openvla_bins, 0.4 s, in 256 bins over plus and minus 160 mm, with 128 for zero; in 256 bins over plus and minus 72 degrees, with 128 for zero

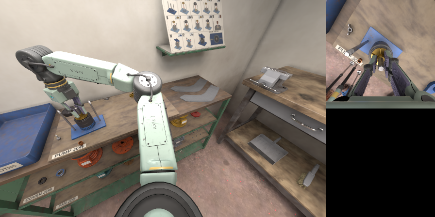R -404 18 520, 0 73 68, 36 -64 68, 18. Base. Camera 486, 0 -74 -67

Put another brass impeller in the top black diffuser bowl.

128 127 128 128 128 128 124 128 128 128
